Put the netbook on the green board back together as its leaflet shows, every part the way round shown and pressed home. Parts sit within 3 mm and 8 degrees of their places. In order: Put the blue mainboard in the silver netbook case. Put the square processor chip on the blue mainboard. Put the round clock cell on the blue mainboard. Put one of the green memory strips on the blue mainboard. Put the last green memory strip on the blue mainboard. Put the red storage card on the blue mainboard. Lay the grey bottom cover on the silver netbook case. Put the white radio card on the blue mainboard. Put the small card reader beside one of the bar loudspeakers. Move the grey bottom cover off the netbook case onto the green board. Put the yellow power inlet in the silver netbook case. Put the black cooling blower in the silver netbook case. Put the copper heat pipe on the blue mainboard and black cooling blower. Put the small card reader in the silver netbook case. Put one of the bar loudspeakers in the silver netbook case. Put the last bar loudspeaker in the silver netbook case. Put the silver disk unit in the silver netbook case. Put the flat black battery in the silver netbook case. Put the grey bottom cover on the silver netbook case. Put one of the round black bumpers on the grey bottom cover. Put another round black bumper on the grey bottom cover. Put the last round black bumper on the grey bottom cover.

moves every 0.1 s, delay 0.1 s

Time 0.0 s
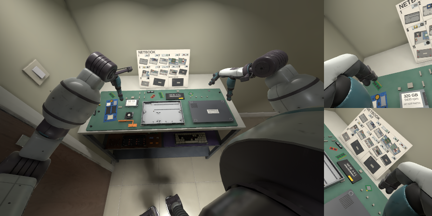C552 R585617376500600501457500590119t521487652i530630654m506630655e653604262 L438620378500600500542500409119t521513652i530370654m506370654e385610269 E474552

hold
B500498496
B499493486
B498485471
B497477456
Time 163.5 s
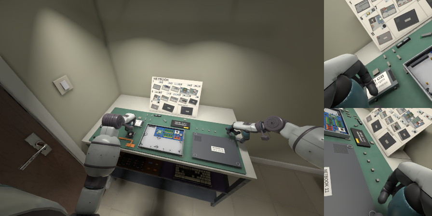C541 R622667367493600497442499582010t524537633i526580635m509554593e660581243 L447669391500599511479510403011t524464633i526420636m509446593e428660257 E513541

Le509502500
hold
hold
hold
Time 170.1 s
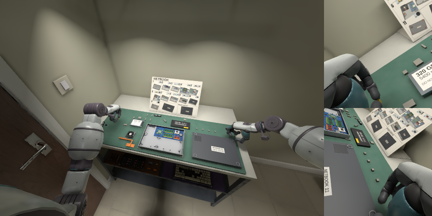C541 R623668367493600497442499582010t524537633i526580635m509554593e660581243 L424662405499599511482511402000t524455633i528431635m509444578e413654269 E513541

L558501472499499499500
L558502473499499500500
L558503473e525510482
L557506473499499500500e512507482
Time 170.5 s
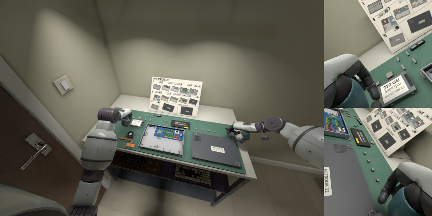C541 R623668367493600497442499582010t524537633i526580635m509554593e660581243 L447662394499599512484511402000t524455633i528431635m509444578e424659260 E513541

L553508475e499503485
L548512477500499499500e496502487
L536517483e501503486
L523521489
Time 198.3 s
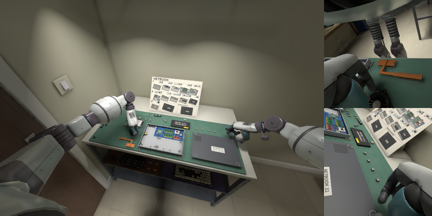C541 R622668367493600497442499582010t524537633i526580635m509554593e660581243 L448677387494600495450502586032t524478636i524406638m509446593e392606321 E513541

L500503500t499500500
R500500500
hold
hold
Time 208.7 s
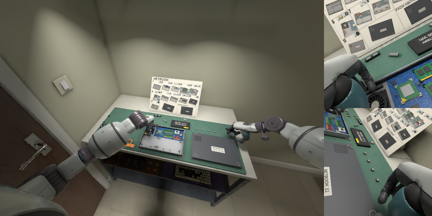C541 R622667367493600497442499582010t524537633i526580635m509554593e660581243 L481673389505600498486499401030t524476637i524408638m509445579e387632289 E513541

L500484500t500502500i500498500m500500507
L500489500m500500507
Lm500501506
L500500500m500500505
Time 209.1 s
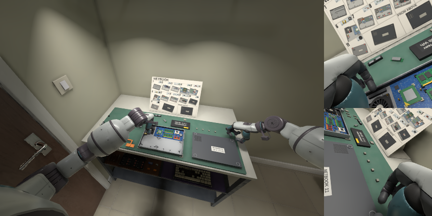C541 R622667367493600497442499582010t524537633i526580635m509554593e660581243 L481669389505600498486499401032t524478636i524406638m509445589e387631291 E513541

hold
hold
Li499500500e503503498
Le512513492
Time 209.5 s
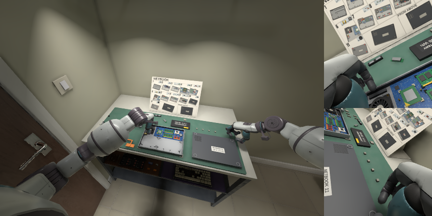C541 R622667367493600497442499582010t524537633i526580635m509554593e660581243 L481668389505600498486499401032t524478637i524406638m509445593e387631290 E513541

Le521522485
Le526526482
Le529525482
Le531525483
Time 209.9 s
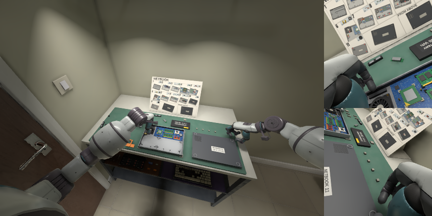C541 R622667367493600497442498582010t524537633i526580635m509554593e660581243 L482668389506600498486499401032t524478637i524406638m509445593e396641284 E513541

Le533524483
Le534522483
Le536520484
Le537519485
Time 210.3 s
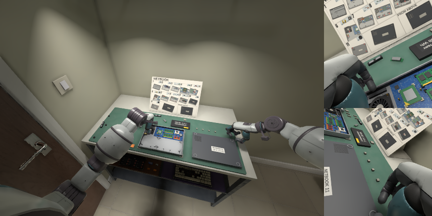C541 R622667367493600497442498582010t524537633i526580635m509554593e660581243 L481668389506600498486499401032t524478637i524406638m509445593e410650277 E513541

Le539518485
L500500500500500501500e535514488
Le521507493
hold
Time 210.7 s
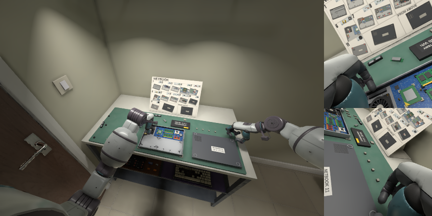C541 R622667367493600497442498582010t524537633i526580635m509554593e660581243 L481668389506600498486499401032t524478637i524406638m509445593e422655272 E513541

L500501500
hold
hold
hold
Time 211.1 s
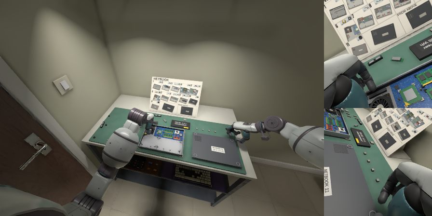C541 R622668367493600497442499582010t524537633i526580635m509554593e660581243 L482669389505600498486499401032t524478637i524406638m509445593e423655272 E513541

R492500500500499500500t500502500i500497500 L500492500
R483499500500498500500t499504500i500495500 L498483500
R471499500500496500500 L489475502500499500500
R462499500500495500500t500499500i500499500 L478473503501497500500
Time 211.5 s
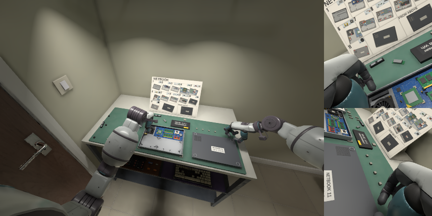C541 R616667367493600497440498580004t524540633i526576635m509554593e659581244 L480663389505600498486499401032t524478637i524406638m509445593e422655274 E513541

R449499500500494500500t501502499i501497499m500500499 L462472505501495501500
R441498500500493500500t500499500i500499500m500500501e493504517 L449474507501493501500
R436498500500492500500m500500501e491504521 L440479508501493501500
R434499500500492500500t500504499i500496499m500500499e488506524 L437484508502492501500
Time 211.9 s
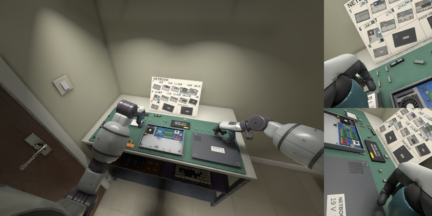C541 R594667367494600496433499574004t524539633i527574635m509554593e656583251 L461653392504600500495501400032t524478637i524406638m509445593e413652275 E513541

R433499500500492500500t500502500i500501500m500501500e486509525 L436487509502492501500
R433499499500492500500e484510527 L436489509502492501500
R434500499500492500500m500500501e481511528 L435491508502492502500
R434500500500492501500t500500501e479511529 L435491509502492502500
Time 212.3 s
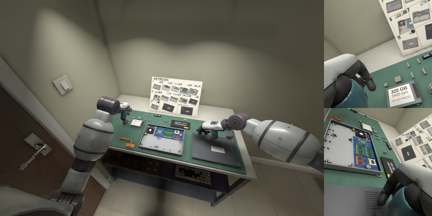C541 R567667367495600496425499566003t524542633i527575635m509555593e650587261 L435648396503600504506503400032t524478637i524406638m509445593e402648273 E513541

R434499500500492501500e476511531 L437492509502492502500
R434501499500491500500e474513532 L439495508501492502500
R433500500501491500500e472512533 L446496507501493502500
R434500500501492500500e469511533 L455495506502494502500
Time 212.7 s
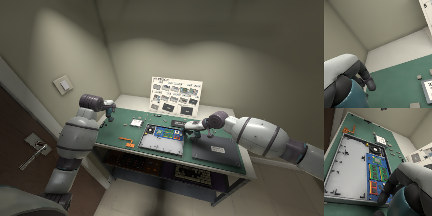C541 R540667367495600495417499556002t524542633i527575635m509554593e640592275 L410645399500600506517505402032t524478637i524406638m509445593e393645272 E513541

R434501500500492501500e466511533 L468498504501496501500
R434500500500492501500e464511533 L478497503501497501500
R434501499500492500500e461511533 L488500501
R434501499500492500500e459510532
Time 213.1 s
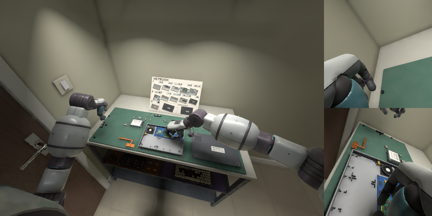C541 R513667367495600494412499547002t524542633i527575635m509554593e625596288 L400644401499600507521507402032t524478637i524406638m509445593e390643271 E513541

R434500500501492500500e456508531
R434501500501492500500e453508529
R433502499501492500500e451508527
R434501499500492501500e449506526
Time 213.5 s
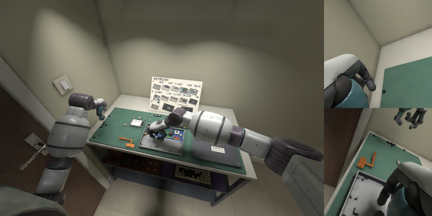C541 R486668367496600494407499536002t524542633i527575635m509554593e606600301 L400644401498600507521507402032t524478637i524406638m509445593e390643271 E513541

R435501500500492501500e448505524
R437501500501492500500e448504521
R445502499501493500500e453504516
R455501499501495500500e460502512
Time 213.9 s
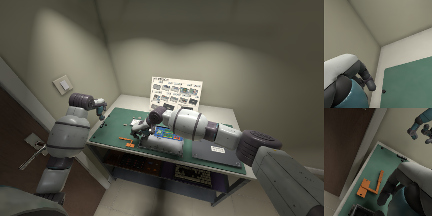C541 R461669367497600494403499526002t524542633i527575635m509554593e585601310 L400645401498600507521507402032t524478637i524406638m509445593e390643271 E513541

R468500500501497501500e471501508
R477500500501497501500
R489501500
R495500499
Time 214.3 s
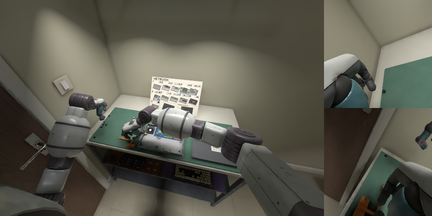C541 R450669367497600494402498521002t524542633i527575635m509554593e575602313 L400645401498600507521507402032t524478637i524406638m509445593e390643271 E513541

hold
hold
hold
R500503498
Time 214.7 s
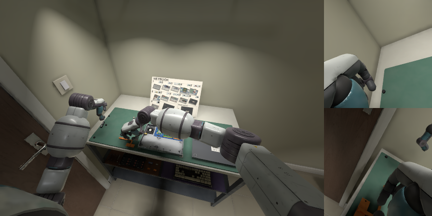C541 R450669367497600494402498522002t524542633i527575635m509554593e575602312 L400644401498600507521507402032t524478637i524406638m509445593e390643271 E513541

R499506496
R499508493
R499509492
R499510492500501499500
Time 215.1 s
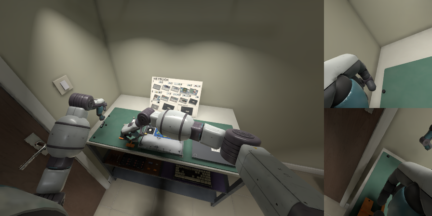C541 R450672365497600494402498522002t524542633i527575635m509554593e576603311 L400645401499600507521507402032t524478637i524406638m509445593e390643271 E513541

R498511492
R498510495
R500510498
R500507500
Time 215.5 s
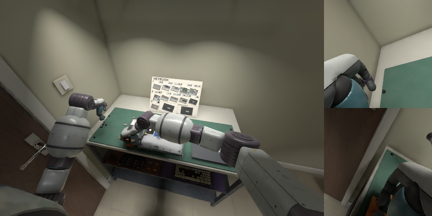C541 R449676363497600494403499523002t524542633i527575635m509554593e575606310 L400645401498600507521507402032t524478637i524406638m509445593e390643271 E513541

R500504500
R500502500
hold
hold
Rt500503500i500497500
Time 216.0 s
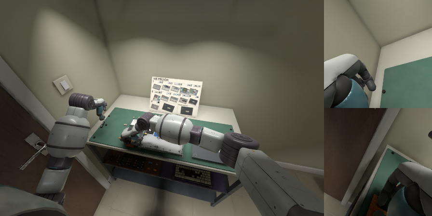C541 R449677363497600494403499523002t524542633i527575635m509554593e575606310 L400644401498600507521507402032t524478637i524406638m509445593e390643271 E513541

Rt500505500i500496500 L500500501
Ri500496500
Rt500504500i501496500
Rt500503500i501496500
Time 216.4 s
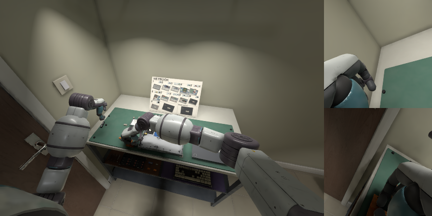C541 R449677363497600494403499523000t524547633i527571635m509554593e575606310 L400645401498600507521507402032t524478637i524406638m509445593e390643271 E513541

Rt500503500i500501500
Rt500501499i500498499
Rt501506496i501493496m500500497
Rt501510494i502488494m500499496 L500500500
Rt502512493i503487493m500499496
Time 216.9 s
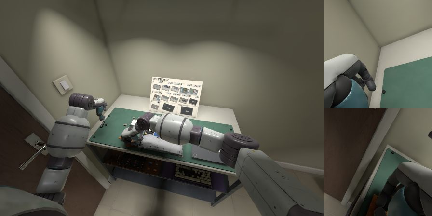C541 R449677363497600494403499523000t524547633i527570635m509554590e575606310 L400644401498600507521507402032t524478637i524406638m509445593e390643271 E513541

Rt502513493m500500496
Ri502487493m500500496
Rm500500496
Rm500500496
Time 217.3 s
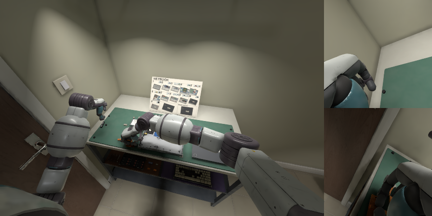C541 R449677363497600494403499523000t525547633i529570635m509554585e575606310 L400644401498600507521507402032t524478637i524406638m509445593e390643271 E513541

hold
Rm500500496
hold
R500499500
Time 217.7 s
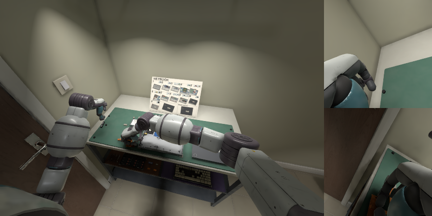C541 R449677363497600494403499523000t525547633i529570635m509554581e575606310 L400644401498600507521507402032t524478637i524406638m509445593e390643271 E513541

R500495500m500502498
R501488501
R503480502
R511475506499501501500
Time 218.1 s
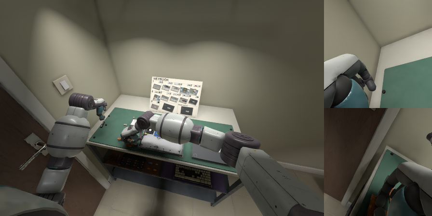C541 R450673363497600495403499522000t524547633i529570635m509556579e576604311 L400644401499600507521507402032t524478637i524406638m509445593e390643271 E513541

R522475512e519485504
R535479519498502500500
R544484525497503500500
R548490527497503500500
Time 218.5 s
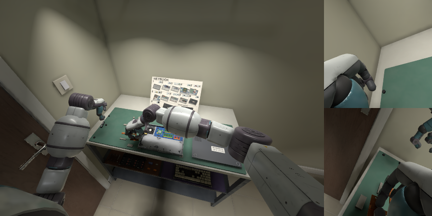C541 R462664369497600492403499525000t524547633i529570635m509556579e585599311 L400644401499600507521507402032t524478637i524406638m509445593e390643271 E513541

R550494528497503500500
R550497528498503500500e523493495
R550501528498504500500e521493494
R548504526498503500500
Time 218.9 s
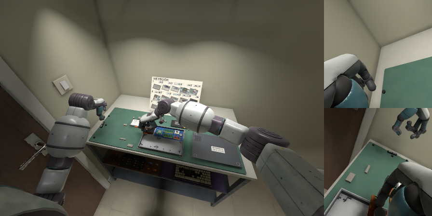C541 R483662381496599490405499530000t524547633i529570635m509556579e595596308 L400644401499600507521507402032t524478637i524406638m509445593e390643271 E513541

R545508524497503500500
R536514520
R525519514499502499500
R513519508
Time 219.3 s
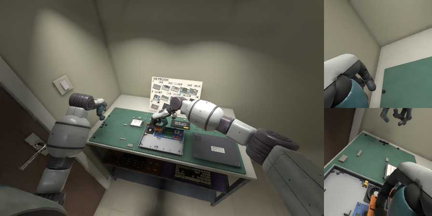C541 R498667389495599487406500533000t524547633i529570635m509556579e598598306 L400645401498600507521507402032t524478637i524406638m509445593e390643271 E513541

R504515503
R500509500500500500500
R499504499
hold
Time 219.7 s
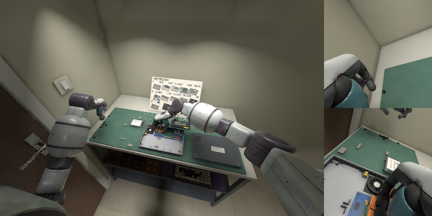C541 R499672389495599486406500533000t524547633i529570635m509556579e597600306 L400644401499600507521507402032t524478637i524406638m509445593e390643271 E513541

hold
R500502500501500500500t503513493
R500503500502501500500
R500505500503501501500
R500505500503501501500
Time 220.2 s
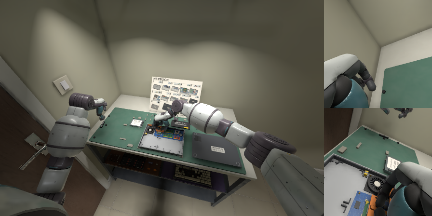C541 R499673389495599488406500534000t525547633i529570635m509556579e598601305 L400645401499600507521507402032t524478637i524406638m509445593e390643271 E513541

R499505499
R499505499501500500500
R500504500
R500504500e501499501
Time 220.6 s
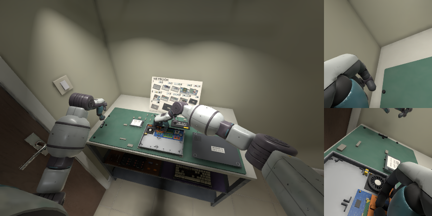C541 R499675389495599491406498534000t525547633i529570635m509556579e598602304 L400644401498600507521507402032t524478637i524406638m509445593e390643271 E513541

hold
hold
hold
R500501500t503510495i501491495
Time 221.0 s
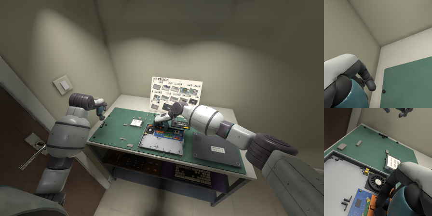C541 R499675389495599491406498534000t525547633i529570635m509556579e598601304 L400644401498600507521507402032t524478637i524406638m509445593e390643271 E513541

R500500500t501504498i500497498
Rt500499500i500501500
hold
R500499500t500498500i500501500
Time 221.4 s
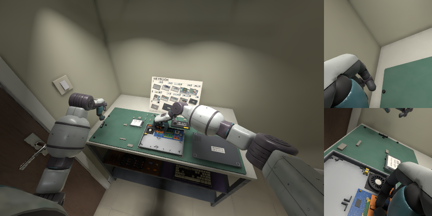C541 R499674389495599491406498534000t525547633i529570635m509556579e598601304 L400644401498600507521507402032t524478637i524406638m509445593e390643271 E513541

R500498500t500498500i500502500
R500495500t500496500i499504500m500499502
R500492500m500499507
R500487500i498502500m500498509
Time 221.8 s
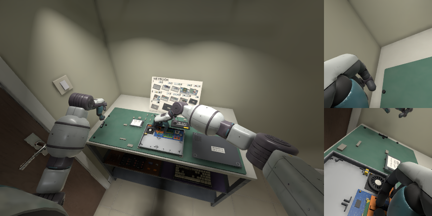C541 R499673389495599491406498534000t525544633i529573635m509555580e599600304 L400644401499600507521507402032t524478637i524406638m509445593e390643271 E513541

R500485500m500499509
R500489501m500500507
R501496500
hold
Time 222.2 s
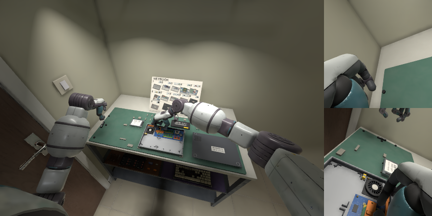C541 R499668389495599491406498534001t525542633i527574635m509554591e600599305 L400644401498600507521507402032t524478637i524406638m509445593e390643271 E513541

hold
Rm500500501
R501499504500502500500t499496500i499504500
R504498510499505501500t500493500i499507500
